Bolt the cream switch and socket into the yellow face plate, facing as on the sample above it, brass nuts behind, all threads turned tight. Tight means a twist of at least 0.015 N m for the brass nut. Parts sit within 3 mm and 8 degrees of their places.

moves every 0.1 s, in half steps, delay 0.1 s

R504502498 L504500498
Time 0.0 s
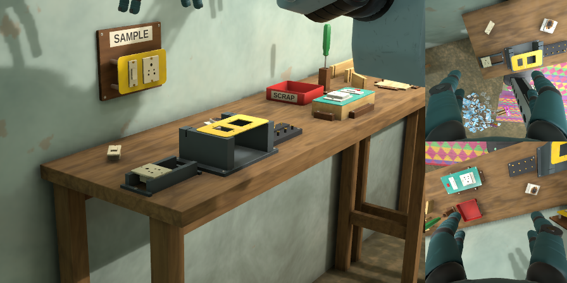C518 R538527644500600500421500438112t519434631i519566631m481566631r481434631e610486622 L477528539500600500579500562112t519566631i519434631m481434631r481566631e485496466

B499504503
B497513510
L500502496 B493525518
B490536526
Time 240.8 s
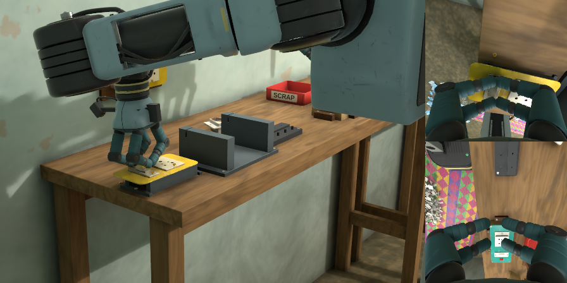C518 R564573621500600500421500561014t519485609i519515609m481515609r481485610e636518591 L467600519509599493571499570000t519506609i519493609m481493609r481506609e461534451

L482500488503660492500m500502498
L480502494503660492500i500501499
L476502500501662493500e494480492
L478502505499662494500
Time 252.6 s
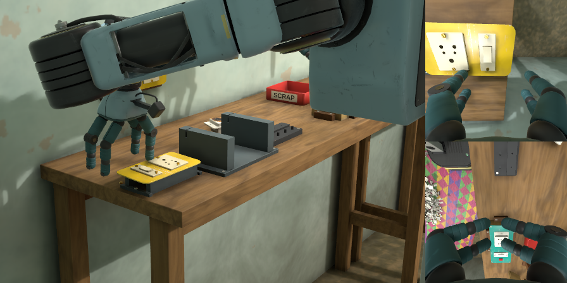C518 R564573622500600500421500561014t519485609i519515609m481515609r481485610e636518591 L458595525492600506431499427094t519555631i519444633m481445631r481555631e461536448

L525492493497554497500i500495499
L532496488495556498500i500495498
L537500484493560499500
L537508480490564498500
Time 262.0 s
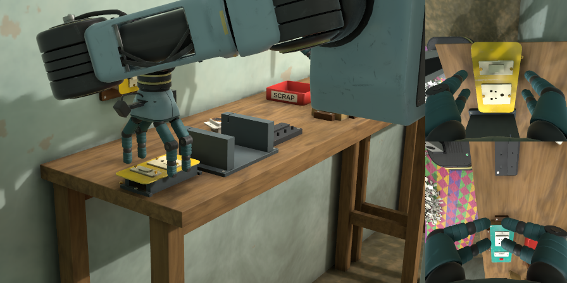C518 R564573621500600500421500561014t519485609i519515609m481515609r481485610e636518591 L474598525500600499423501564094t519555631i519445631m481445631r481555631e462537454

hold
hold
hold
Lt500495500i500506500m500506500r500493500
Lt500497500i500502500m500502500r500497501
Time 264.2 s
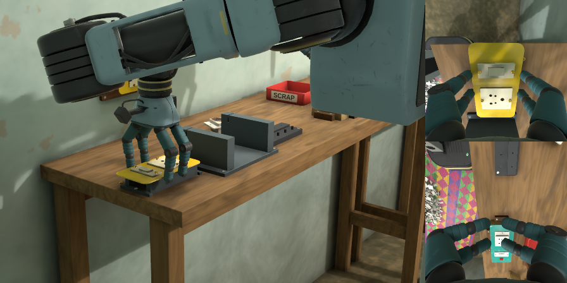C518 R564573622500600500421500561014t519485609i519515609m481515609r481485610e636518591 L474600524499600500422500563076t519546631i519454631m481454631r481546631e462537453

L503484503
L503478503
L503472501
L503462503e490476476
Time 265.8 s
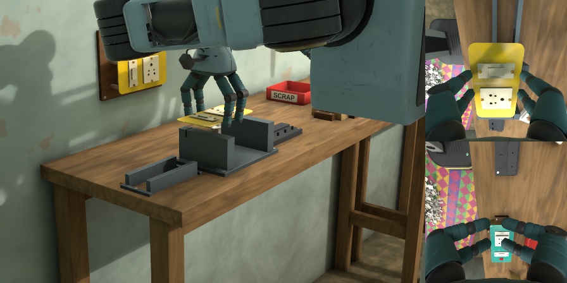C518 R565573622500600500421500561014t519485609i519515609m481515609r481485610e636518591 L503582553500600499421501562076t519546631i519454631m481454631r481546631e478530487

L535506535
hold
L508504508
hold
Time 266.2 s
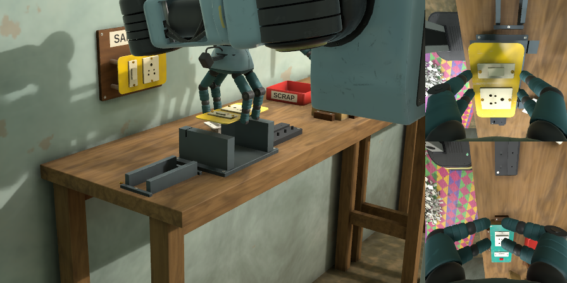C518 R564573621500600500421500561014t519485609i519515609m481515609r481485610e636518591 L509583558500600500421500562076t519546631i519454631m481454631r481546631e482530491

hold
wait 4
L502504504501500502500
L503508503503498503500
L503512503504498505500
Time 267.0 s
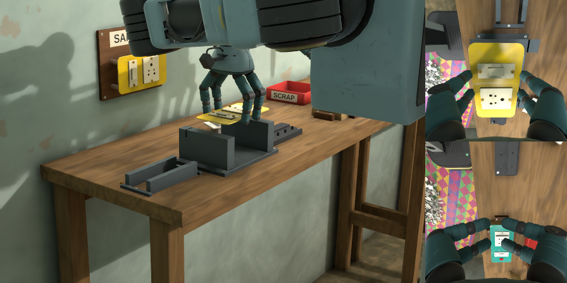C518 R564573622500600500421500561014t519485609i519515609m481515609r481485610e636518591 L509583558500600501421499562076t519546631i519454631m481454631r481546631e482530491

L503516503
L502516504
L502518504
L502516504
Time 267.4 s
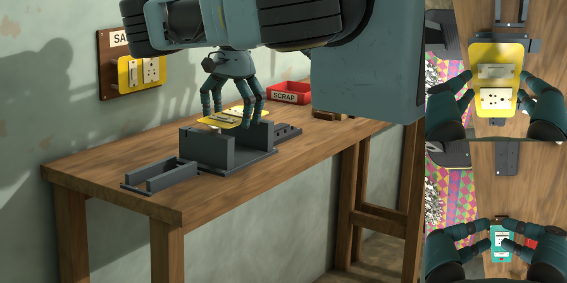C518 R564573622500600500421500561014t519485609i519515609m481515609r481485610e636518591 L509586558498600502421497561076t519546631i519454631m481454631r481546631e482531491

L503516503
L503516501
L503518501
L501516502
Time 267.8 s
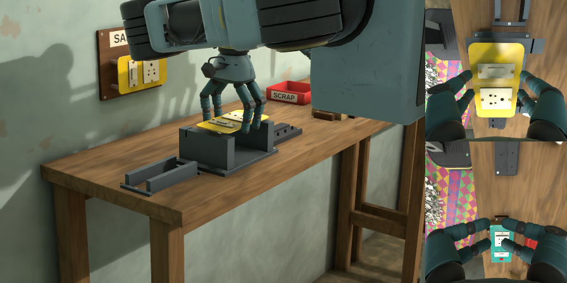C518 R564573622500600500421500561014t519485609i519515609m481515609r481485610e636518591 L509588558498600502421497561076t519546631i519454631m481454631r481546631e482532490

L502514504
hold
hold
hold
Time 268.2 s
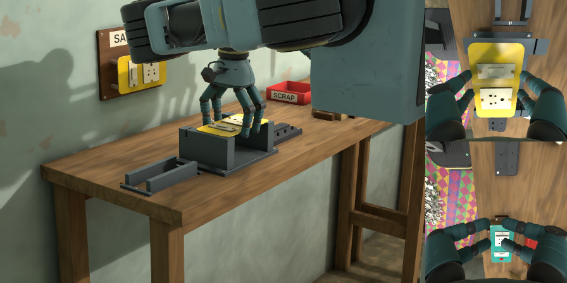C518 R564573621500600500421500561014t519485609i519515609m481515609r481485610e636518591 L509589558498600502421497561075t519546631i519454631m481454631r481546631e482533490

Lt500494500i500510500m500510500r500490500
Lt500498500i500504500m500504500r500496500
Lt500501500i500499500m500499500r500501500
Lt500503500i500497500m500497500r500503500
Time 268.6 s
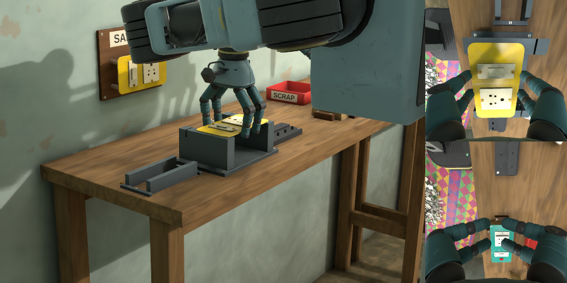C518 R564573621500600500421500561014t519485609i519515609m481515609r481485610e636518591 L509589558498600502421498561078t519547631i519453631m481453631r481547631e482533490

Lt500505500i500495500m500495500r500505500
Lt500506500i500494500m500494500r500506500
Lt500504500i500496500m500496500r500504500
Li500498500m500498500
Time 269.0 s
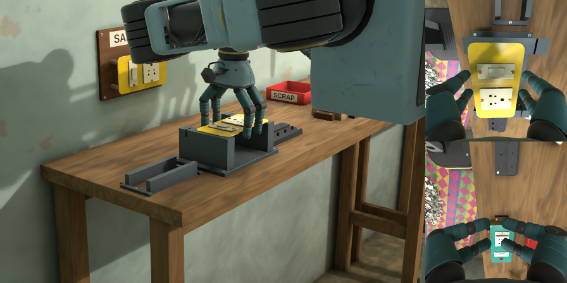C518 R564573621500600500421500561014t519485609i519515609m481515609r481485610e636518591 L509590558498600502421497561088t519552631i519448631m481448631r481552631e482533490

hold
L503496501
L503488501
L503472501
L502456504
L502460504
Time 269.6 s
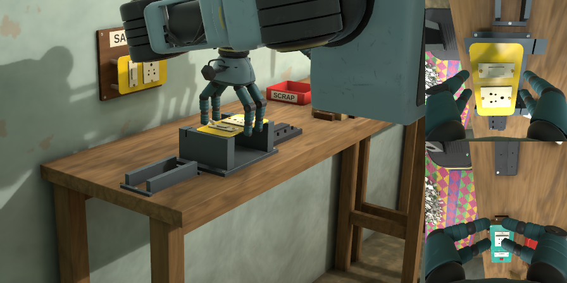C518 R564573622500600500421500561014t519485609i519515609m481515609r481485610e636518591 L509587558498600502421497561088t519552631i519448631m481448631r481552631e482531490

hold
L503490503
hold
hold
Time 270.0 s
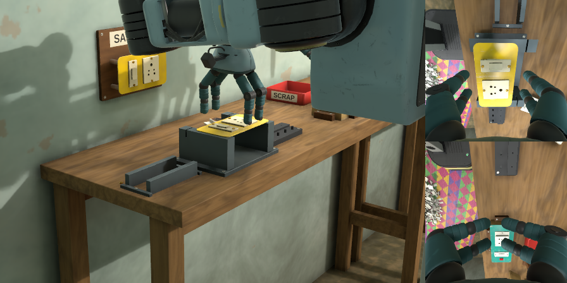C518 R564573622500600500421500561014t519485609i519515609m481515609r481485610e636518591 L509582558498600502421497561088t519552631i519448631m481448631r481552631e481529491

hold
L473500488500484500500t500491499i500509499m500509499r500492499
L443500475500468500500t500488493i500512493m500512493r500489493
L419500464500448500500t500487490i500512491m500512491r500488491
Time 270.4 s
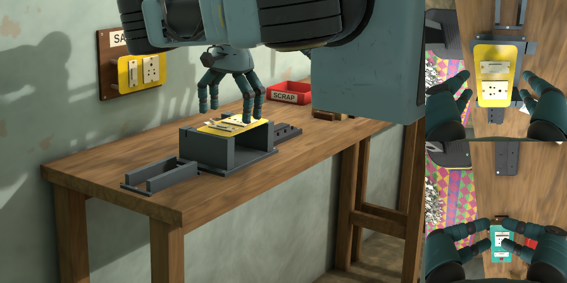C518 R565573622500600500421500561014t519485609i519515609m481515609r481485610e636518591 L504582556498600502415497553070t519543628i519456629m481456629r481544629e479529488

L410500459499436498500t500483483i500518483m500518483r500482483
L407500458497428499500t500486486i500514485m500515485r500485485
L406500456497426499500t500489488i500512487m500512487r500488487
L406500454498424501500t500492493i500508491m500508491r500492491
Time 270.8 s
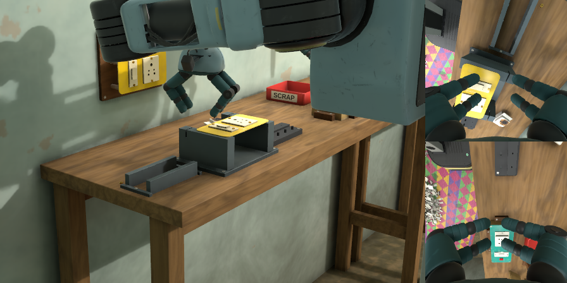C518 R564573621500600500421500561014t519485609i519515609m481515609r481485610e636518591 L490582550498600501402498521040t519528612i519471614m481472614r481529614e471530479

L405502452500424500500t500492496i500508495m500508495r500492495
L406506449500424500500t500489499i500509498m500509498r500491498
L408512449499426498500t500495500i500510499m500510499r500490499
L410518448499424498500t500495501i500505500m500505500r500495500
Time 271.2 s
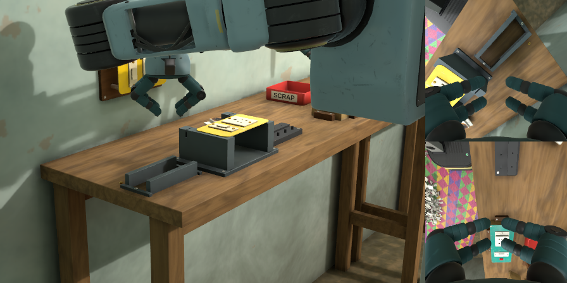C518 R564573621500600500421500561014t519485609i519515609m481515609r481485610e636518591 L475582541499600500402499479021t519517609i519481609m481481609r481520609e465531469

L409524446499424498500t500499500i500501500m500501500r500499500
L413532446498424501500t500497498i500502498m500502498r500498498
L420542448498426501500t500499500i500501500m500501500r500499500
L438560457500432500500t500498499i500503499m500503499r500497499
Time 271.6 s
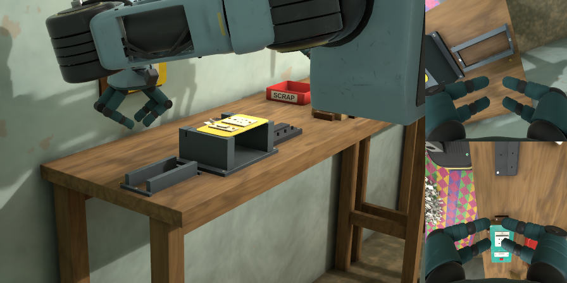C518 R564573621500600500421500561014t519485609i519515609m481515609r481485610e636518591 L459588532500600500423500437015t519515609i519484608m481484608r481516609e462533460

L456574469500442500500t500497499i500505498m500505498r500495498
L477576482500462500500t500496498i500506497m500506497r500494497
L490568491t500501501i500500501m500500501r500500501
L498548496
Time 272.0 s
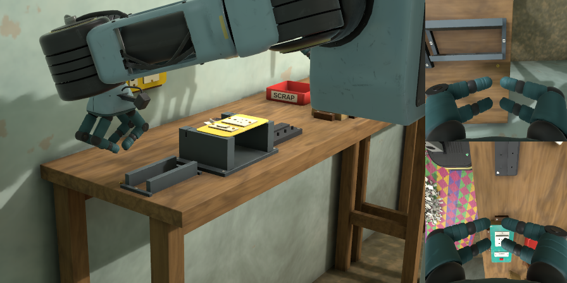C518 R564573622500600500421500561014t519485609i519515609m481515609r481485610e636518591 L454599528500600500438500422009t519513608i519487607m481488607r481513607e462537456

hold
Lm500498501
L503504501
hold
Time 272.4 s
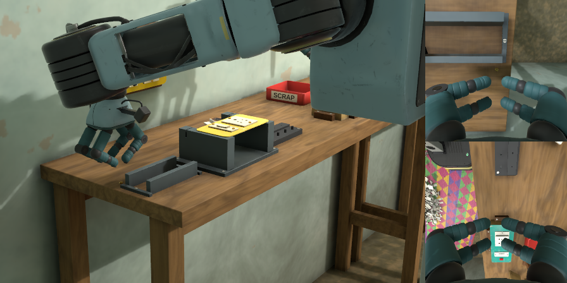C518 R564573621500600500421500561014t519485609i519515609m481515609r481485610e636518591 L454601528500600500438500422013t519515609i519485609m481485609r481515609e463539456

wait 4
L503518501500498500500
L502536499
L504544498
L504540498
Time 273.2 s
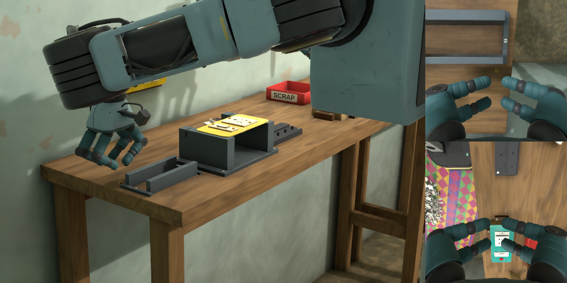C518 R565573621500600500421500561014t519485609i519515609m481515609r481485610e636518591 L454605528500600500439500421014t519515609i519485609m481485609r481515609e463540456

L503528501
hold
L503506501
hold
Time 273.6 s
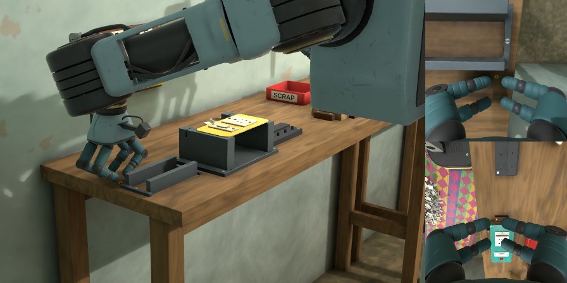C518 R564573621500600500421500561014t519485609i519515609m481515609r481485610e636518591 L454609528500600500439500421014t519515609i519485609m481485609r481515609e464542456

hold
L503504501
L503506501501500502500
L502508499
L504508498
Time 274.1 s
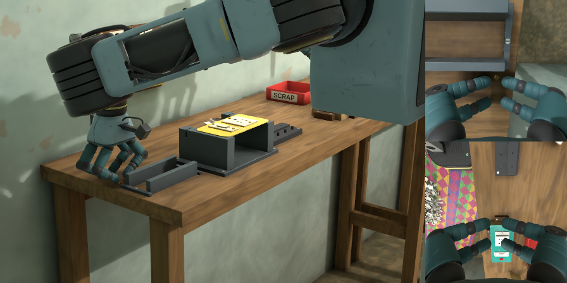C518 R564573622500600500421500561014t519485609i519515609m481515609r481485610e636518591 L454609528500600500439500421014t519515609i519485609m481485609r481515609e464542456

hold
L503506501
hold
L503506501
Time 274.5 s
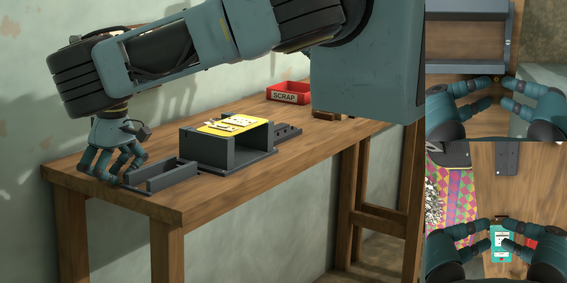C518 R565573621500600500421500561014t519485609i519515609m481515609r481485610e636518591 L454610528499600500439500421013t519515609i519485609m481485609r481515609e464542456

hold
hold
R503502501 L503500501
Li500499500
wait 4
Lt500495500i500505500m500505500r500495500
L501502502
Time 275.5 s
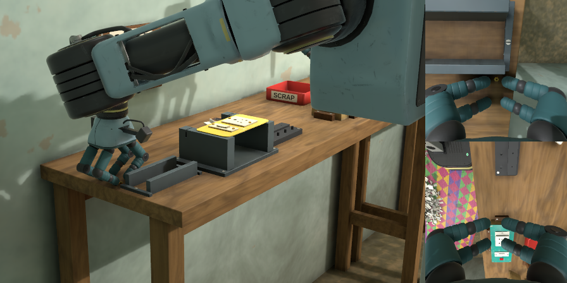C518 R565572621500600500421500561014t519485609i519515609m481515609r481485610e636518591 L454610528499600500439500421013t519514609i519485609m481486609r481514609e464542456

Lt500495500i500505500r500495500
L501502502t500495500i500505500m500505500r500495500
Lt500495500i500505500m500505500r500495500
Lt500495500i500505500m500505500r500495500
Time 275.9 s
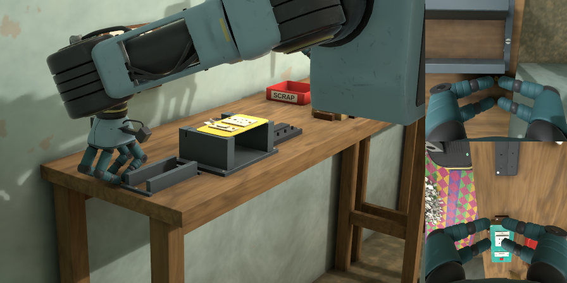C518 R565572621500600500421500561014t519485609i519515609m481515609r481485610e636518591 L454610528499600500439500421002t519509609i519490609m481491609r481509609e464542456

Li500505500m500504500r500496500
Lt500498498i500502498m500502498r500498498
Lt500497497i500505496m500504496r500496496
Lm500505495r500495495
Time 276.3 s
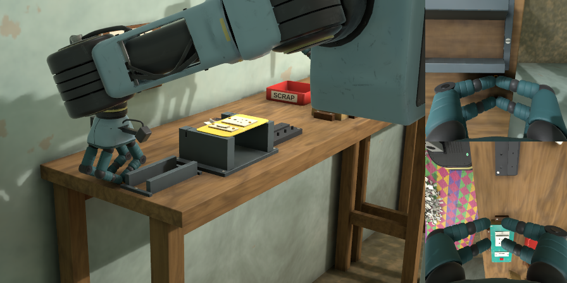C518 R565572621500600500421500561014t519485609i519515609m481515609r481485610e636518591 L454610528500600500439500421000t519506609i519492609m481494609r481506609e464542456

Lt500496497i500507496m500506496r500494496
Lt500495497i500507495r500494496
hold
hold
Lt500497498i500505497m500504498r500496498
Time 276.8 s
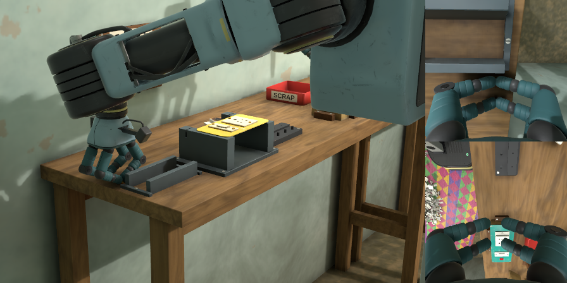C518 R565572621500600500421500561014t519485609i519515609m481515609r481485610e636518591 L454610528499600500439500421000t519506609i519492609m481494609r481506609e464542456

Li500503498m500502499r500498499
hold
Lt500498498
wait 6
L503498501
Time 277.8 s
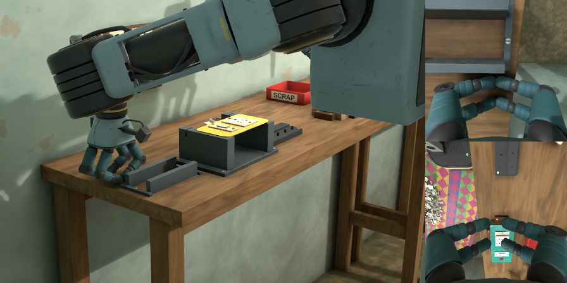C518 R565572621500600500421500561014t519485609i519515609m481515609r481485610e636518591 L454610528499600500439500421000t519506609i519492609m481494609r481506609e464542456

L503488501
L503474501500504500500
L503458503500514500500
L509450505500538500500
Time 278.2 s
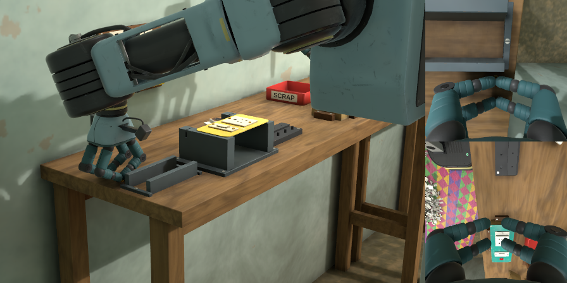C518 R565572621500600500421500561014t519485609i519515609m481515609r481485610e636518591 L454608528499600500438500422000t519506609i519492609m481494609r481506609e463541455

L515450509500578500500
L526458510500610500500
L541468508500630500500t500497499i500504498m500503498r500496498
L553482501498638501500i500505497m500504497r500496497
